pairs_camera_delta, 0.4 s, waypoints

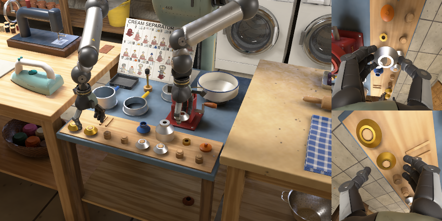R -325 48 1579, 2 81 59, 73 -41 54, 77, tips 0 -48 145, 23 45 146, 0 47 147, -23 46 146. L 62 18 1455, 2 81 59, -32 56 -76, 54, tips 0 35 145, 23 -31 146, 0 -37 147, -23 -29 146. Base. Camera 1010, -1 -82 -58

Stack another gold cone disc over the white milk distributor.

R: position x=+0 y=+0 z=+0 rotation rx=-0.1 ry=+0.1 rz=+0.1 grip=+1 thumb thumb_x=+0 thumb_y=+0 thumb_z=+0 index index_x=+0 index_y=+0 index_z=+0 middle middle_x=+0 middle_y=+0 middle_z=+0 ring ring_x=+0 ring_y=+0 ring_z=+0 | L: position x=+9 y=-139 z=+27 rotation rx=+0.6 ry=+0.1 rz=-0.2 grip=-14 thumb thumb_x=+0 thumb_y=-8 thumb_z=-1 index index_x=+0 index_y=+1 index_z=+0 middle middle_x=+0 middle_y=+10 middle_z=-1 ring ring_x=+0 ring_y=+1 ring_z=+0 | base forward=+0 left=+0 turn_left=+0.0
